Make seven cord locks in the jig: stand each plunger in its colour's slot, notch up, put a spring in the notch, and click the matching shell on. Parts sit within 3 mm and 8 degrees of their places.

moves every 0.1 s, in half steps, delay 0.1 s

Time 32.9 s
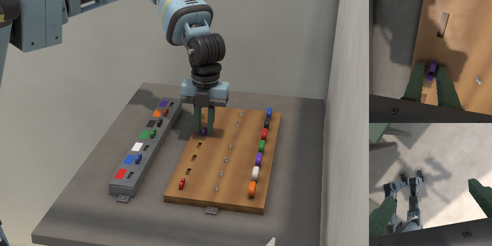C526 R350604449500600501428501431110e274552460 L512677591500600500598500480020e470591648

L500500500500500500480
hold
hold
hold
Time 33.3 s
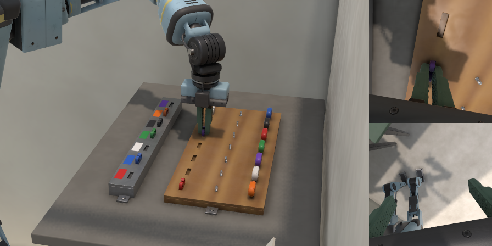C526 R350604449500600501428501431110e274552460 L512677591500600500598500480007e470591648

L500498500
L500488500
L498474502
L493458513
L485448528
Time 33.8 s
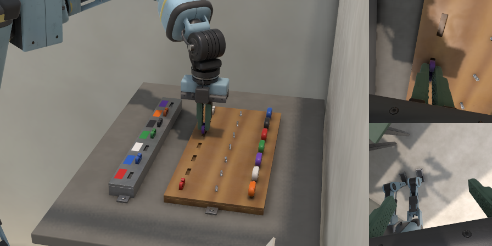C526 R350604449500600501428501431110e274552460 L511672592500600500598500480007e469585648

L469458555
L455478579
L448492589
L449498591502500502500
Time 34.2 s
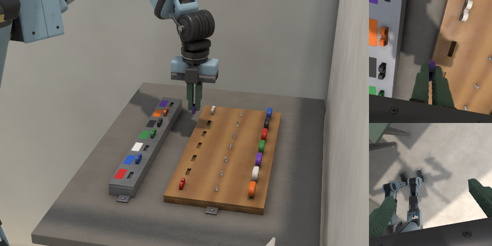C526 R350604449500600501428501431110e274552460 L501666609500600499598500480007e457569652

L449500591
L450504589
L459512572
L471520551
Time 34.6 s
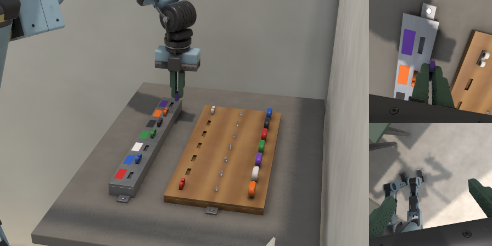C526 R350604449501600501428501431110e274552460 L492667625500600500598500480007e445561656

L485522528
L495518509
L500512500
L502506500
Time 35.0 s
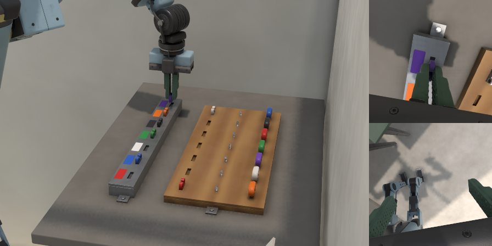C526 R350604449500600501428501431110e274552460 L490671628499600500598501480007e445561657

hold
hold
hold
L498504498
L498508498
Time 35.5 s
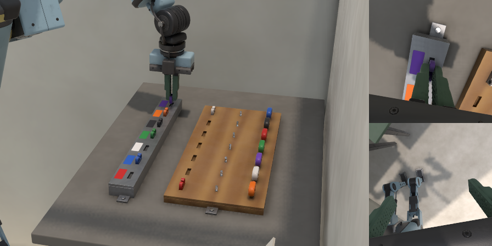C526 R350604449500600501428501431110e274552460 L490672628499600500598501480007e445561657

L500510500
L500510500
L500510500
L500508500
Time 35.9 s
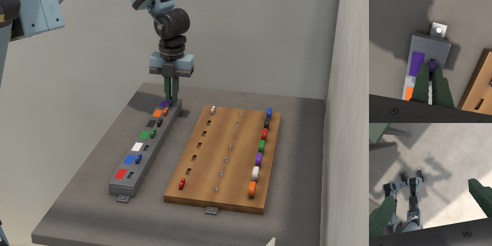C526 R350604449500600501428501431110e274552460 L490673628499600500598501480007e447562656

L500504500
L500502500
hold
hold
L500500500500500500513
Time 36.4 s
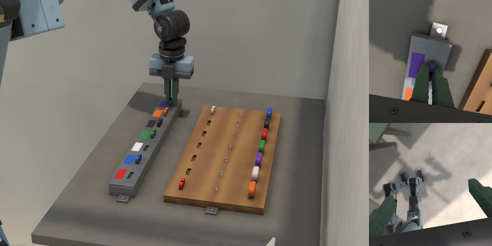C526 R350604449500600501428501431110e274552460 L490674628499600500598501480007e447563656

hold
hold
hold
L500498500
L500484500
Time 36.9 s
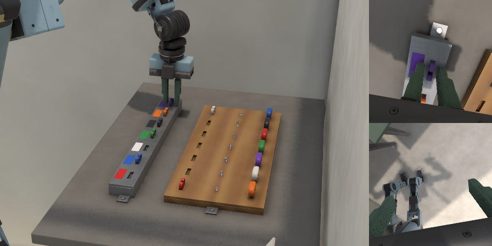C526 R350604449500600501428501431110e274552460 L490674628499600500598501480020e447563656

L504472500
L522472496
L545480490
L565490486
